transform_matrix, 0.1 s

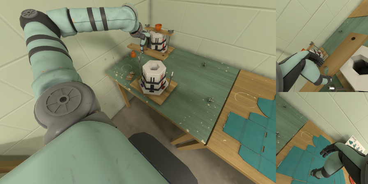R 486 -259 190, 0 0 -100, 94 -35 0, 50, tips 13 8 105, 18 71 105, 4 71 106. L 513 380 253, 0 1 -100, -100 -2 0, 38, tips 13 -11 104, 18 -62 105, 4 -62 105. Base. Head 42 50. Camera 122 53 562, 36 43 -82, 66 -74 -10
right matrix: 0.345 0.938 -0.001 0.486 0.938 -0.345 0.002 -0.259 0.002 -0.002 -1.000 0.190; gripper: 0.050; thumb: 0.013 0.008 0.105; index: 0.018 0.071 0.105; middle: 0.004 0.071 0.106
left matrix: 0.018 -1.000 0.001 0.513 -1.000 -0.018 0.008 0.380 -0.008 -0.001 -1.000 0.253; gripper: 0.038; thumb: 0.013 -0.011 0.104; index: 0.018 -0.062 0.105; middle: 0.004 -0.062 0.105
base: 0.000 0.000 0.000
head: 0.734 0.869

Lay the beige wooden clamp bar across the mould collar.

right matrix: 0.345 0.939 0.000 0.486 0.939 -0.345 0.003 -0.259 0.002 -0.001 -1.000 0.190; gripper: 0.051; thumb: 0.013 0.008 0.104
left matrix: 0.013 -1.000 -0.005 0.498 -1.000 -0.013 0.001 0.327 -0.001 0.005 -1.000 0.253; gripper: 0.024; thumb: 0.015 -0.034 0.099; index: 0.018 -0.047 0.101; middle: 0.004 -0.054 0.103
